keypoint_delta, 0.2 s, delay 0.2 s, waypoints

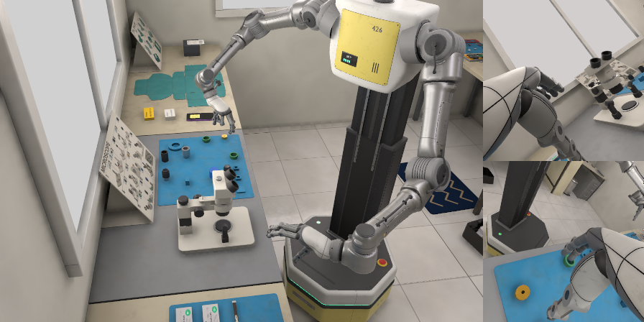R -77 1038 1694, -1 100 -2, 72 -1 -70, 92, tips 10 -3 134, 26 105 136, 6 105 135, -11 43 71. L 139 963 893, -69 67 27, 62 74 -25, 104, tips 9 10 133, 25 -112 135, 6 -113 135, -11 -113 131. Base. Camera 1891, 0 59 81, 100 -1 0

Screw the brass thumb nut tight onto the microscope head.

R497550541498499493506501517t500500500m500500500r500500500 L500500500t500500500m500500500 B500500500
